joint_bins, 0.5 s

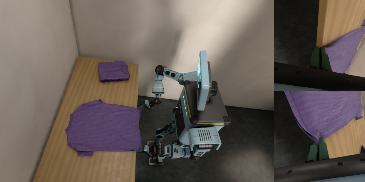R joints 70 49 -127 119 -21 -66 -142, 365 -222 19, 76 12 -64, 65 -12 75, 3. L joints -14 -3 -1 119 4 -53 78, 364 214 15, 70 -10 -71, 70 -14 70, 3. Torso joints 512. Base. Camera 599 620 1436, -11 -60 -80, -99 -3 16

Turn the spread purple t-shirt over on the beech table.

128 128 128 128 128 128 129 117 128 128 128 128 128 128 128 0 128 128 128 128
